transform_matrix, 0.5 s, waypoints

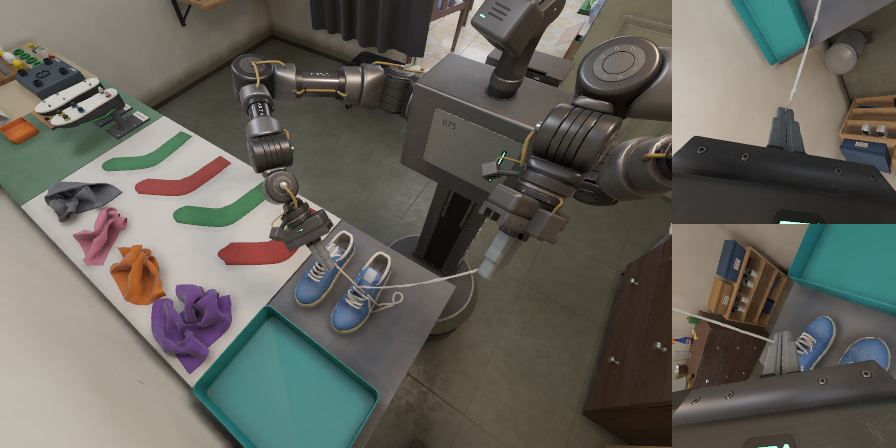R 544 -104 263, 13 75 -65, 66 -56 -51, 0. L 470 175 480, 67 5 -74, -58 66 -48, 0. Base. Camera 767 147 920, -41 -39 -83, -65 76 -4
right matrix: 0.744 0.656 0.130 0.544 0.362 -0.559 0.746 -0.104 0.562 -0.507 -0.654 0.263; gripper: 0.000
left matrix: -0.471 -0.575 0.668 0.470 -0.746 0.664 0.046 0.175 -0.470 -0.477 -0.742 0.480; gripper: 0.000
base: 0.000 0.000 0.000

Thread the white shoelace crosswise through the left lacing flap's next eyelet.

right matrix: 0.744 0.656 0.130 0.544 0.363 -0.559 0.746 -0.103 0.562 -0.507 -0.654 0.264
left matrix: -0.699 -0.128 0.703 0.470 -0.304 0.944 -0.131 0.132 -0.647 -0.305 -0.699 0.459
